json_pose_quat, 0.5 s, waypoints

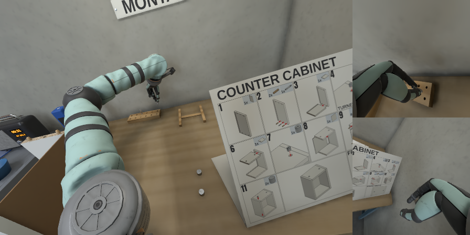R 459 -84 382, 0 0 -100, 99 17 0, 9, tips 13 24 105, 13 55 106, 5 37 63. L 402 690 95, -1 -1 -100, 25 -97 1, 0, tips 13 -30 104, 14 -46 105, 5 -37 59. Base. Head 56 26. Camera 186 79 387, 36 75 -55, 80 -55 -22
{"right": {"position": [0.459, -0.084, 0.382], "rotation": [0.001, 0.644, 0.765, -0.002], "gripper": 0.009, "thumb": [0.013, 0.024, 0.105], "index": [0.013, 0.055, 0.106], "middle": [0.005, 0.037, 0.063]}, "left": {"position": [0.402, 0.690, 0.095], "rotation": [0.005, 0.992, 0.128, -0.005], "gripper": 0.000, "thumb": [0.013, -0.030, 0.104], "index": [0.014, -0.046, 0.105], "middle": [0.005, -0.037, 0.059]}, "base": [0.000, 0.000, 0.000], "head": [0.983, 0.451]}

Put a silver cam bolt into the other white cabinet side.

{"right": {"position": [0.459, -0.085, 0.382], "index": [0.013, 0.054, 0.106]}, "left": {"position": [0.445, 0.569, 0.141], "rotation": [0.009, 0.995, -0.096, -0.030], "thumb": [0.013, -0.032, 0.104], "index": [0.014, -0.044, 0.105], "middle": [0.005, -0.037, 0.060]}, "head": [0.982, 0.451]}
